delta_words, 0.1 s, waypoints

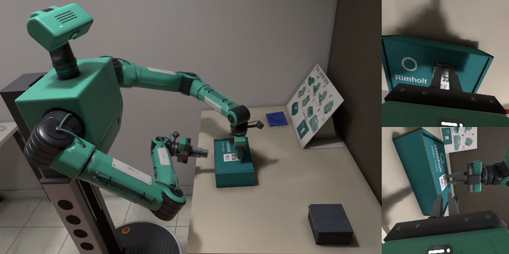R -33 819 1014, 96 26 -4, 26 -96 -1, 12. L 119 842 1011, -1 100 0, -5 0 -100, 17. Base. Camera 940, -7 55 83, 99 12 0

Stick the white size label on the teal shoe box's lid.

R left 6 up 1 near 11 tipleft 1 L left 11 up 5 tipaway 0 B500500500
